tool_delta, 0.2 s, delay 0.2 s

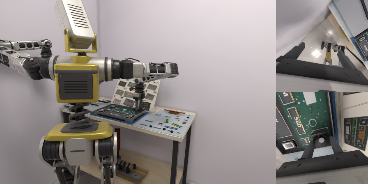R 16 370 1198, 0 100 0, 47 0 88, 51. L -614 133 1109, 0 100 0, 99 0 15, 110. Base. Camera 427, 1 20 98, 100 -3 0

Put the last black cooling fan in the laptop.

R500500503499500500492 L500500500 B500500500
